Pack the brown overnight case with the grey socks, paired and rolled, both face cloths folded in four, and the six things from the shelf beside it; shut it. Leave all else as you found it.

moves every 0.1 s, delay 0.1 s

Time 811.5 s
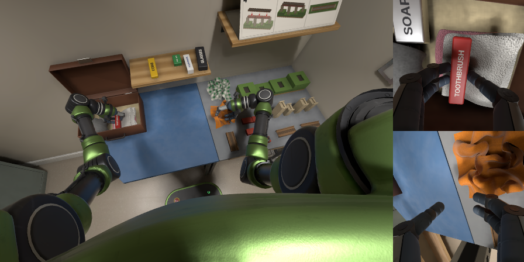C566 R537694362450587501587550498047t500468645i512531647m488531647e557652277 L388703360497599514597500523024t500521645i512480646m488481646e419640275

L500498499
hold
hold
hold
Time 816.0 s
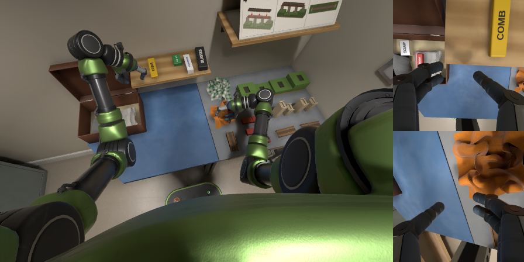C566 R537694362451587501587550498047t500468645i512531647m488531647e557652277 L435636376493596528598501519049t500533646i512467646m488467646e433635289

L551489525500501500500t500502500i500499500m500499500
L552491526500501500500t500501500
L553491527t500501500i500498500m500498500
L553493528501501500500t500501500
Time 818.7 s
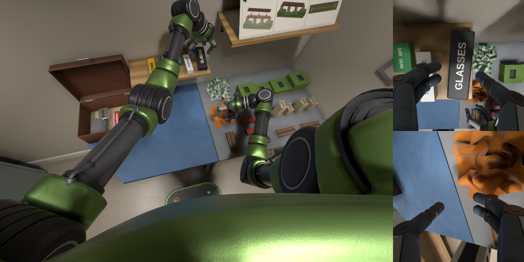C566 R535695360450587501587550498047t500468645i512531647m488531647e555653275 L505637414495596527599502512056t500537645i512464646m488464646e467600315

hold
hold
L500502500501500501500
L501506502502499501500t500499500
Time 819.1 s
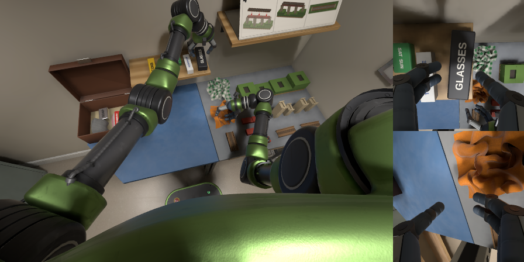C566 R535695360450587501587550498047t500468645i512531647m488531647e555653275 L505637414494596527599502512056t500537645i512464646m488464646e467599315

L502509503502499501500i500501500m500501500
L501511502502499501500
L500511501
L499512500
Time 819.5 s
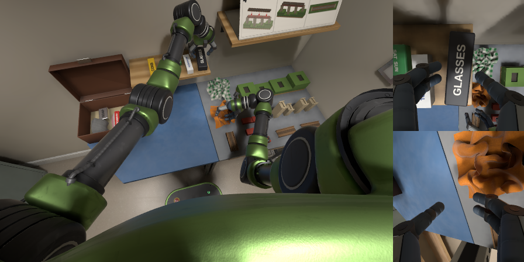C566 R535695360450587501587550498047t500468645i512531647m488531647e555653275 L506641416493595529599504513054t500536645i512465646m488465646e467599315

L499512500501500500500
L499512499
hold
L499503498
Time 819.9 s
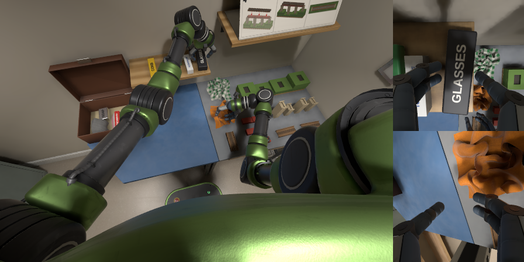C566 R535695360450587501587550498047t500468645i512531647m488531647e555653275 L506645416492595530599504513054t500536645i512465646m488465646e467600315

hold
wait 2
Lt500496500i500504500m500504500
Lt500489500i500511500m500511500
Lt500496500i500502500m500502500
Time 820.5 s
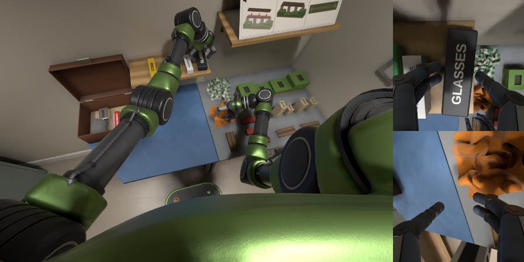C566 R535695360450587501587550498047t500468645i512531647m488531647e555653275 L506646416493595530599504513053t500536645i512466646m488466646e467600314

Lt500498500i500502500m500502500
Lt500497499i500502500m500502500
Lt500492498i500506499m500506499
Lt500488497i500509498m500509498
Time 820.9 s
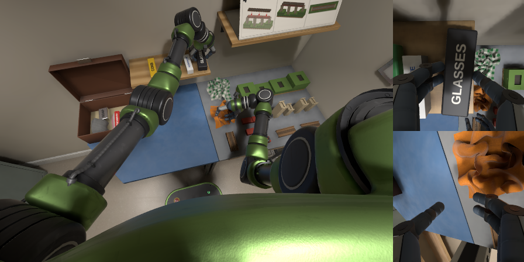C566 R535695360450587501587550498047t500468645i512531647m488531647e555653275 L506646416493595530599504513044t500531645i512470647m488470647e467600314

hold
L499499498i500509498m500509498
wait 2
L499489497
L499478496
L499468493
